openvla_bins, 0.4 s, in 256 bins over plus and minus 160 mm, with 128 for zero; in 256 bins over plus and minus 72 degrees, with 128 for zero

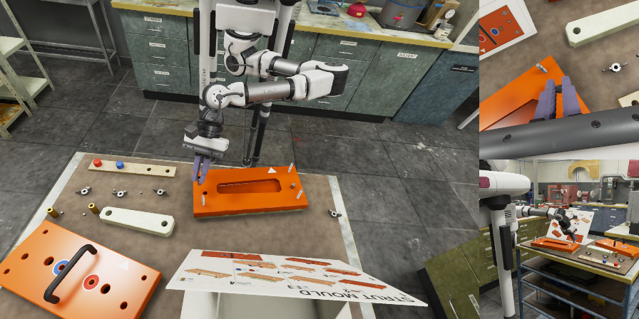R -112 50 654, -24 95 22, -96 -26 10, 10. Base. Camera 649, 10 -64 -76

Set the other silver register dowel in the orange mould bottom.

135 139 132 128 128 128 1 128 128 128
